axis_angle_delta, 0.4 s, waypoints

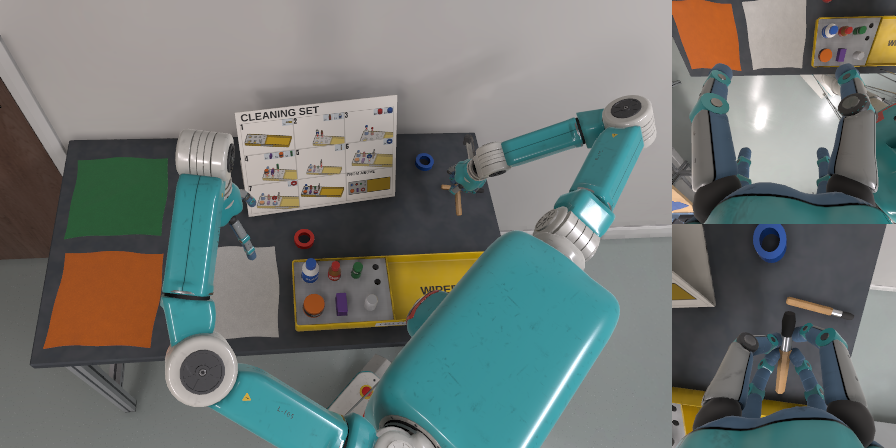R 316 -474 912, 29 -14 -95, -95 -13 -27, 13, tips 0 -10 123, 19 0 123, 0 16 123, -14 0 123. L 491 174 1302, 0 0 -100, 0 -100 0, 126, tips 0 73 123, 73 0 123, 0 -73 123, -73 0 123. Base. Camera 87 436 2167, 27 -41 -87, -75 -66 8

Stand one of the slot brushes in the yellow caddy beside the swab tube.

right position: 4.9 3.6 0.3; rotation: -0.23 -0.69 0.69 24.2; gripper: 0.0; thumb: 0.0 1.6 -0.9; index: -2.3 0.2 -1.2; middle: 0.0 -2.5 -1.6; ring: 2.3 0.3 -1.4
left position: 0.0 0.0 0.0
